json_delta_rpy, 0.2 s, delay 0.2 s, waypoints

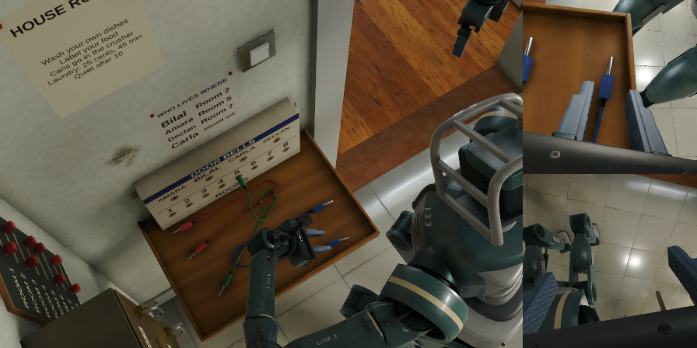R 247 -335 437, 0 0 -100, 0 -100 0, 110. L 315 141 64, -42 -57 -71, -82 58 1, 32. Base. Camera 108 535 1536, 28 -29 -92, -82 -57 -7

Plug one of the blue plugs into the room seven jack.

{"right": {"position": {"x": 0.2, "y": -0.1, "z": -0.1}}, "left": {"position": {"x": -13.8, "y": -22.8, "z": -41.6}, "rotation": {"roll": -0.1, "pitch": -0.2, "yaw": 0.6}}, "base": {"forward": 0.2, "left": -0.1, "turn_left": 0.0}}
